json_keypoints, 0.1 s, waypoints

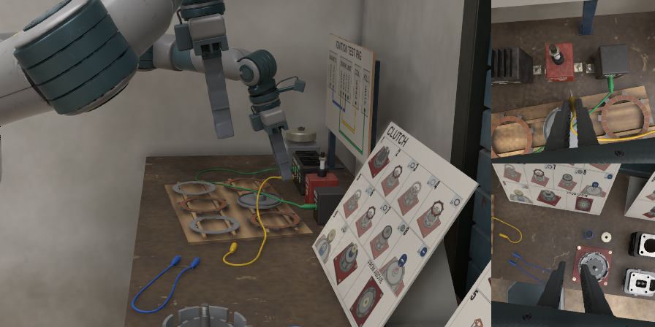R 476 -349 329, 17 -3 -99, -16 -99 0, 28. L 750 176 90, 28 -3 -96, -8 -100 1, 10. Base. Camera 232 -1371 561, 25 93 -26, 97 -26 1
{"right": {"points": [455.7, -345.6, 447.2, 479.7, -325.6, 328.9, 472.2, -372.6, 329.0]}, "left": {"points": [717.0, 179.0, 205.8, 748.8, 160.7, 90.5, 751.2, 191.0, 90.4]}, "base": [0.0, 0.0, 0.000]}

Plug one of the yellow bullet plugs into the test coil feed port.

{"right": {"points": [456.8, -346.0, 446.8, 479.9, -326.2, 328.3, 472.6, -373.3, 328.5]}, "left": {"points": [735.0, 203.0, 163.6, 766.8, 187.7, 48.4, 770.0, 207.9, 48.4]}, "base": [-0.2, 0.1, 0.001]}
